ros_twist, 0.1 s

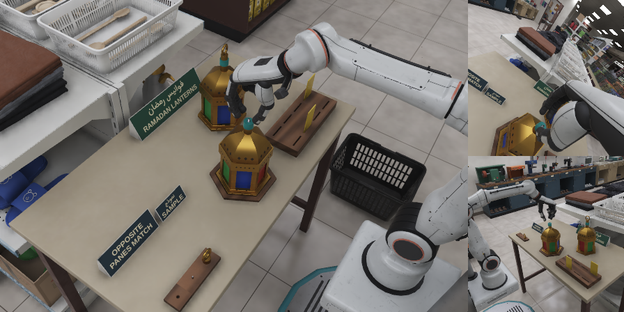R 551 17 286, 2 -2 -100, 100 -1 2, 29, tips 21 41 176, 34 92 178, 9 92 178, -14 57 93, -30 55 85. Base. Camera 155 743 1059, 34 -57 -75, -83 -56 5

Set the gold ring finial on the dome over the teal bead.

twist: {linear: {x: -0.052, y: 0.199, z: -0.067}, angular: {x: 0.00, y: 0.00, z: 0.00}}
gripper: {position: 0.028}
thumb: {thumb_x: 0.000, thumb_y: 0.000, thumb_z: 0.000}
index: {index_x: -0.001, index_y: -0.011, index_z: 0.000}
middle: {middle_x: 0.000, middle_y: 0.000, middle_z: 0.000}
ring: {ring_x: 0.000, ring_y: 0.000, ring_z: 0.000}
little: {little_x: 0.000, little_y: 0.000, little_z: 0.000}
cmd_vel: {linear: {x: 0.000, y: 0.000}, angular: {z: 0.00}}
